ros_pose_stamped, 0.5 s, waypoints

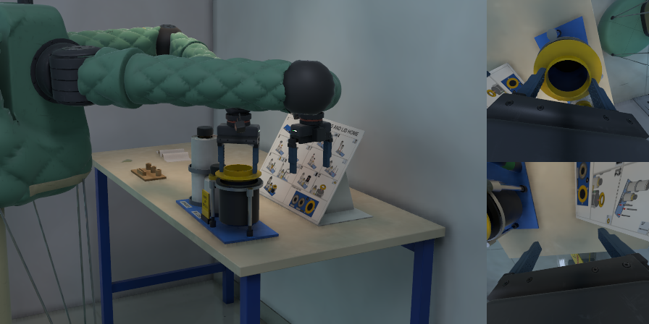R 702 -376 181, 0 0 -100, 100 -7 0, 110. L 529 -273 183, 0 0 -100, -66 75 0, 81. Base. Camera -720 -1828 697, 61 75 -24, 78 -63 0
right_pose: {position: {x: 0.7020, y: -0.3755, z: 0.1815}, orientation: {x: -0.730, y: -0.683, z: 0.000, w: 0.000}}
right_gripper: {position: 0.1096}
left_pose: {position: {x: 0.5287, y: -0.2730, z: 0.1825}, orientation: {x: -0.350, y: 0.937, z: 0.002, w: 0.000}}
left_gripper: {position: 0.0805}
base: {forward: 0.0000, left: 0.0000, turn_left: 0.000}

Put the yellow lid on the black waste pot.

right_pose: {position: {x: 0.7018, y: -0.3757, z: 0.1816}, orientation: {x: -0.730, y: -0.683, z: -0.001, w: 0.001}}
left_pose: {position: {x: 0.5304, y: -0.2746, z: 0.1695}, orientation: {x: -0.350, y: 0.937, z: 0.002, w: 0.000}}
left_gripper: {position: 0.0710}
base: {forward: 0.0000, left: 0.0001, turn_left: 0.000}
